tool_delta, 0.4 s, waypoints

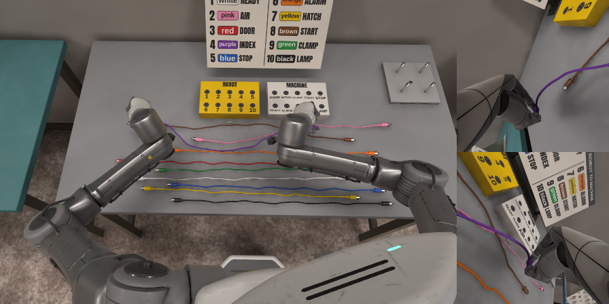R 274 942 500, 55 83 -2, 3 0 100, 2, tips 16 37 135, 17 61 136, 7 49 68, -11 47 60. L -317 942 518, -56 83 1, -1 0 -100, 1, tips 16 -38 135, 17 -63 136, 7 -49 68, -11 -46 60. Base. Camera 1040, 0 92 40, 100 0 0

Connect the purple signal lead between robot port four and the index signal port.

R483528485500535500498t503518494i503482493m500500500r500499500 L562460431500536500499t501485495i503516494m500500500r500501501 B500500500
